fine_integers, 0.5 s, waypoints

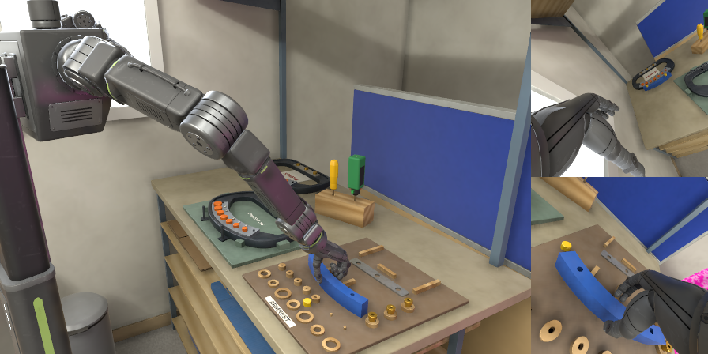R 433 -541 47, 0 0 -100, 95 -33 0, 39, tips 13 13 104, 20 65 105, 6 65 105, -8 34 55, -18 33 50. L 383 400 488, 1 0 -100, -100 0 -1, 81, tips 13 10 103, 18 -89 104, 3 -90 105, -11 -90 102, -24 -88 86. Base. Camera -247 -1087 609, 62 71 -33, 74 -67 -2
43314,-54086,4671,25564,18225,51,3933,1251,1345,10426,1957,6542,10477,560,6535,10487,-808,3428,5502,-1810,3270,4996,38261,40003,48826,-22204,22193,-79,8060,1265,1037,10329,1774,-8905,10425,334,-8955,10524,-1054,-9011,10210,-2363,-8790,8573,0,0,0

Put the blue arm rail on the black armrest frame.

43326,-54052,4562,25579,18234,30,2980,1251,1845,10426,1957,6142,10477,560,6035,10487,-811,3429,5430,-1796,3271,5006,38282,39993,48821,-22205,22194,-88,8060,1265,1037,10329,1774,-8905,10425,334,-8955,10525,-1054,-9011,10210,-2363,-8790,8573,-2,1,2
